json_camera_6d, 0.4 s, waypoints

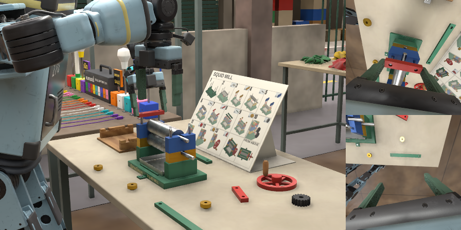R -33 -41 1186, 1 97 23, 71 15 -69, 106. L -73 -14 1646, 15 99 1, 87 -13 48, 92. Base. Camera 544, -2 -97 -23
{"right": {"position": [-0.033, -0.041, 1.186], "rotation": [0.704, -0.169, 0.689, 0.710, 0.149, -0.689], "gripper": 0.106}, "left": {"position": [-0.073, -0.014, 1.646], "rotation": [-0.475, 0.063, 0.878, 0.868, -0.133, 0.479], "gripper": 0.092}, "base": [0.000, 0.000, 0.000]}

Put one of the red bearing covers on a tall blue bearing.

{"right": {"position": [-0.033, -0.041, 1.186], "rotation": [0.704, -0.169, 0.689, 0.710, 0.149, -0.689], "gripper": 0.106}, "left": {"position": [-0.073, -0.007, 1.647], "rotation": [-0.474, 0.064, 0.878, 0.868, -0.132, 0.478], "gripper": 0.082}, "base": [0.000, 0.000, 0.000]}
